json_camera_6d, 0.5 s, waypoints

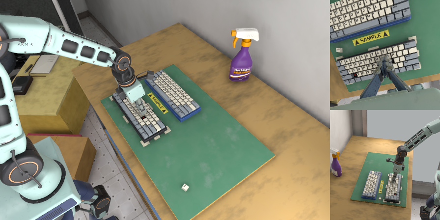R -93 0 947, 20 55 81, 55 62 -56, 0. Base. Camera 1754, -8 -63 -77
{"arm": {"position": [-0.093, 0.000, 0.947], "rotation": [0.813, -0.553, 0.180, 0.547, 0.623, -0.559], "gripper": 0.000}, "base": [0.000, 0.000, 0.000]}

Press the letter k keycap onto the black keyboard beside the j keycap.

{"arm": {"position": [-0.095, -0.010, 0.945], "rotation": [0.830, -0.520, 0.203, 0.532, 0.628, -0.567], "gripper": 0.024}, "base": [0.000, 0.000, 0.000]}
